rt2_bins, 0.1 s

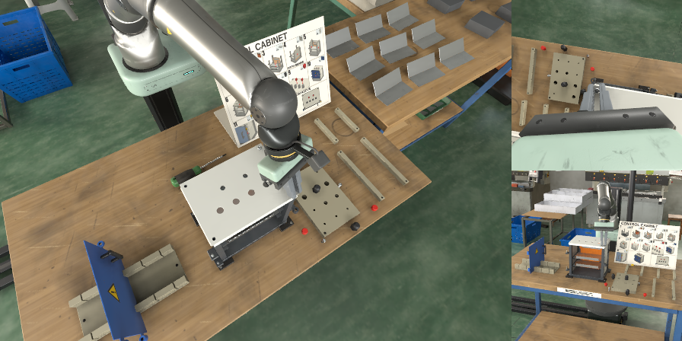R 789 116 239, 36 10 -93, 26 -97 0, 9. Base. Camera 935 -81 750, -40 26 -88, 52 86 2

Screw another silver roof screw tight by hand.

0 128 128 128 128 127 101 254 128 128 128
